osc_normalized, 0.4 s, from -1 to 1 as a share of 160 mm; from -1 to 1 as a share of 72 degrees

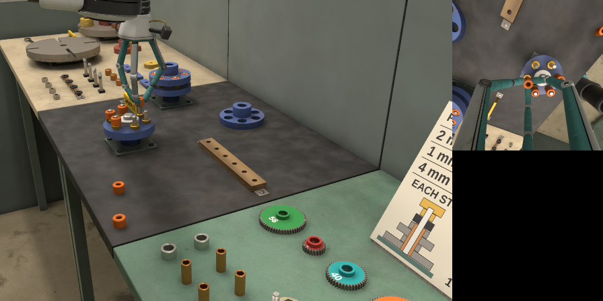R 546 39 105, -4 0 -100, -100 0 4, 16, tips 0 -13 197, 12 9 198, -12 8 198. Base. Camera 178 -1050 524, 44 78 -44, 88 -48 1

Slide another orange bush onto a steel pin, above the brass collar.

[-0.001, -0.006, -0.039, 0.000, 0.000, 0.000, 0.41, 0.000, 0.000, 0.000, 0.000, 0.000, 0.000, 0.000, 0.000, 0.000, 0.000, 0.000, 0.000]
